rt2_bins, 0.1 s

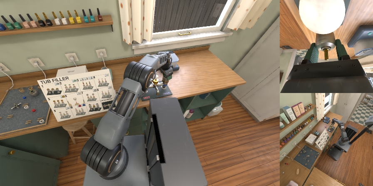R -329 -519 149, -32 -10 -94, 32 -95 -1, 52. Base. Head -95 52. Camera -67 92 739, -5 -61 -79, -100 9 0

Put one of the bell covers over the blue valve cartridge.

0 128 128 125 128 128 128 141 128 128 128 128 128
